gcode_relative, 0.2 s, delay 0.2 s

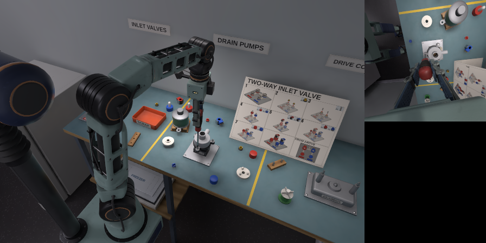R 417 -96 249, 0 1 -100, 99 15 0, 31. Base. Camera -224 -368 868, 65 35 -68, 45 -89 -2

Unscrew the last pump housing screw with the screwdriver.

G91 G1 X0.3 Y-0.4 Z-0.2 A0.0 B0.0 C-11.5 S0.0
